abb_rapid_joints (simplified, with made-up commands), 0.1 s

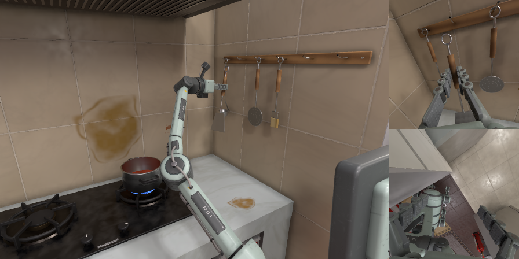R joints 159 33 -130 83 -39 105 -144, 467 -215 255, 0 0 -100, 0 -100 0, 116. L joints 133 51 -96 45 -46 55 -33, 730 416 465, 88 -47 -10, -47 -88 2, 14. Torso joints 221. Camera -279 284 577, 93 24 -29, 25 -97 -1
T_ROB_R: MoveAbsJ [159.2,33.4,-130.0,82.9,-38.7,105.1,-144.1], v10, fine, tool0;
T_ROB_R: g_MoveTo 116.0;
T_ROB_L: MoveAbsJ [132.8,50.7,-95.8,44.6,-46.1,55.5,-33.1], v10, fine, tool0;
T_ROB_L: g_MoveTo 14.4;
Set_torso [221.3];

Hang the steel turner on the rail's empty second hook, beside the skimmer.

T_ROB_L: MoveAbsJ [129.2,44.1,-89.2,30.9,-40.3,57.5,-43.1], v600, fine, tool0;
T_ROB_L: g_MoveTo 0.6;
